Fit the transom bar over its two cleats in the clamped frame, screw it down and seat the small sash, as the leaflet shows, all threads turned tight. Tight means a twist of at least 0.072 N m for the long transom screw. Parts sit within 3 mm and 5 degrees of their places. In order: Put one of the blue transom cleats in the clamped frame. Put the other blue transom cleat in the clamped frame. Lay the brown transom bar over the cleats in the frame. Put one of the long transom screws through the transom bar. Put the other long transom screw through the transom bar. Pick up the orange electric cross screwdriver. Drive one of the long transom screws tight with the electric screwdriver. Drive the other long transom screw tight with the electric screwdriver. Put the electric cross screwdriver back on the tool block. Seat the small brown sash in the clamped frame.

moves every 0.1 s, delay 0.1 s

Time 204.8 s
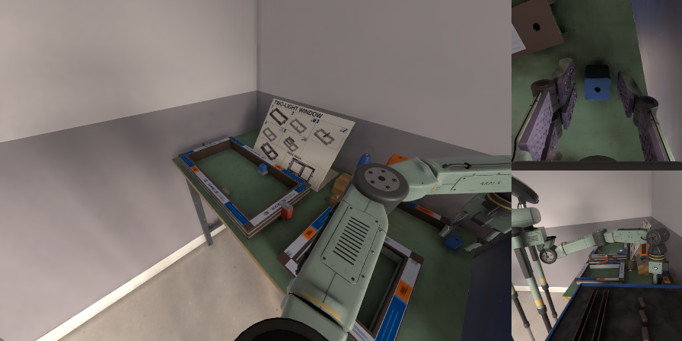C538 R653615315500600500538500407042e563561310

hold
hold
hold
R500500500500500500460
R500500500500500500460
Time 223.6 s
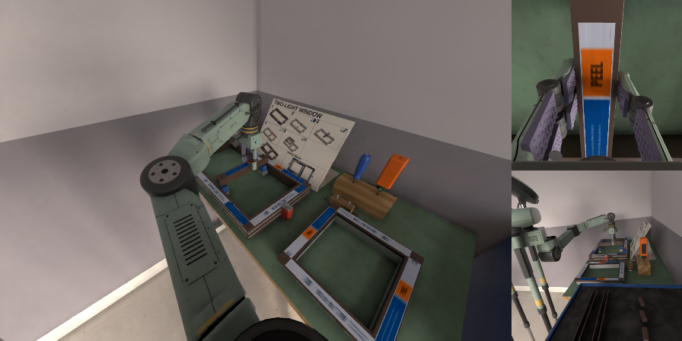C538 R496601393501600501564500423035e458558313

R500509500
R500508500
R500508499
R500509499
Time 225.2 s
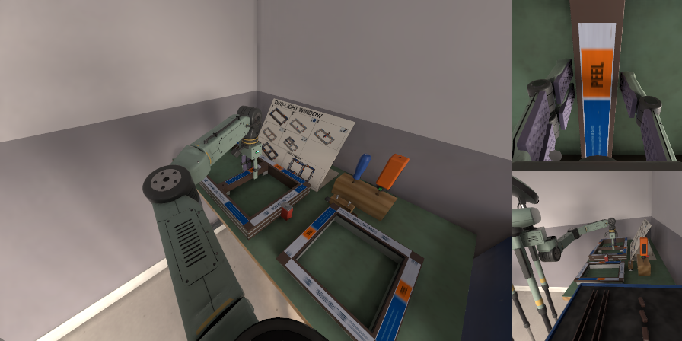C538 R496612393500600500565500424050e456565313

hold
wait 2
R500487500500500500496e501491498
R503474498e503484498
R514471491e504484499
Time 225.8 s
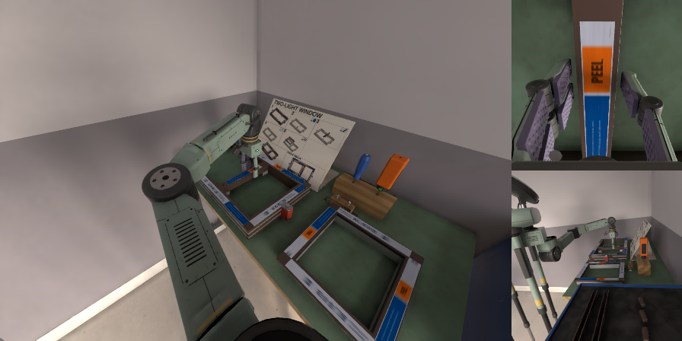C538 R497607393500600500565500424046e457561313

R526478484e503488499
R537488477e502493499
R542496473e502496500
R545500472e504499502
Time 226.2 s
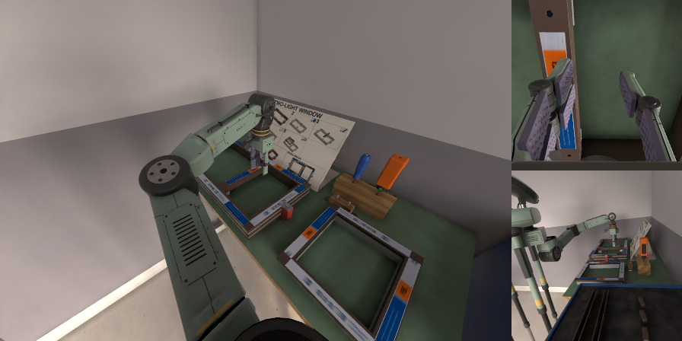C538 R511601384500600500565500424046e458557313

R545501472e507497504
R545501472e509498505
R544500472e512498507
R545500472e515496508
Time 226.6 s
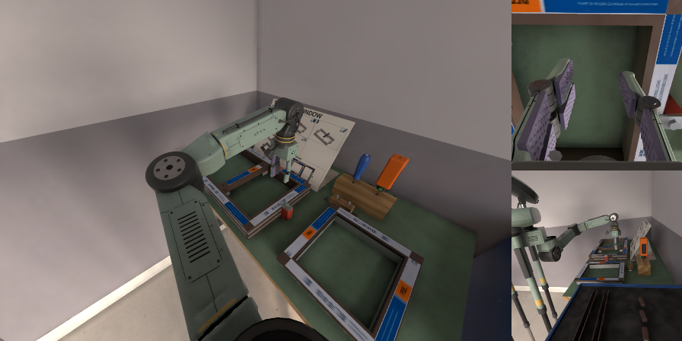C538 R531601372500600500565500424046e462556315

R545500472e518495509
R546500473e521496510
R546500475e525496511
R549501480e531497513
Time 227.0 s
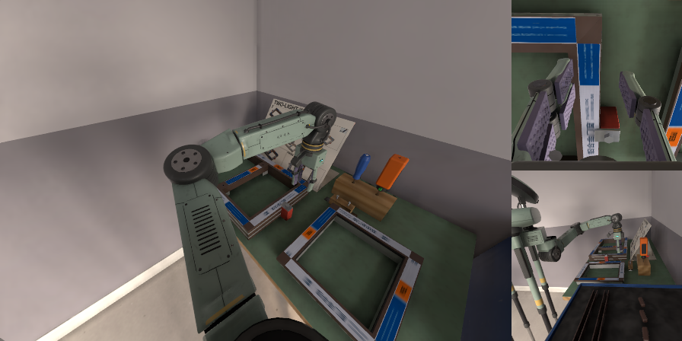C538 R551601360500600500565500424046e471554319

R550501487e537498514
R551501495e542499514
R547502501e542500512
R539502505e537501509
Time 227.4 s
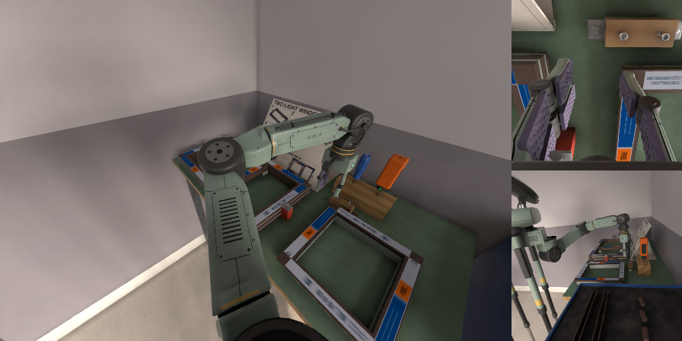C538 R572602357500600500565500424046e489553325

R527501506e526501505
R515501504
hold
hold
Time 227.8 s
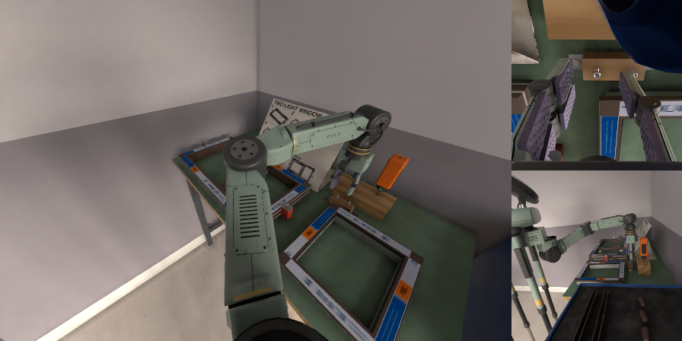C538 R580602358500600500565500424046e496554327

hold
hold
R499508500500500500478
R499515499
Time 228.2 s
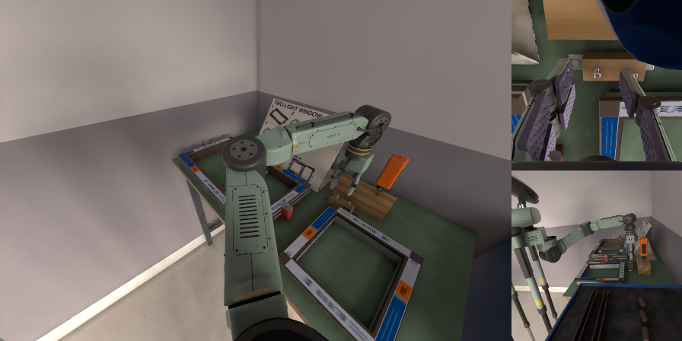C538 R580603358500600500565500424045e496554327

R500517499
R500514500
R500508500
hold
